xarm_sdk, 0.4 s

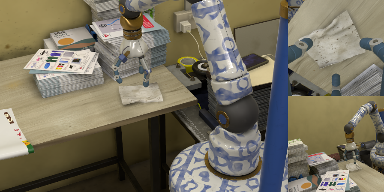R 443 -216 834, -2 2 -100, 88 -48 -3, 89, tips 0 -52 147, 46 27 147, -46 26 147. Camera -121 1049 1648, 33 -77 -54, -93 -37 -4
arm.set_servo_cartesian([442.9, -216.3, 834.0, -178.4, -0.2, 61.3])
arm.set_gripper_position(533)
arm.move_thumb(0.0, -52.1, 146.9)
arm.move_index(45.7, 26.6, 146.6)
arm.move_middle(-45.6, 26.5, 146.5)

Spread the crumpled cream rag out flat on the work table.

arm.set_servo_cartesian([426.5, -220.4, 841.3, -179.6, 0.2, 67.4])
arm.set_gripper_position(534)
arm.move_thumb(0.0, -52.3, 146.9)
arm.move_index(45.8, 27.0, 146.4)
arm.move_middle(-46.1, 26.9, 146.5)
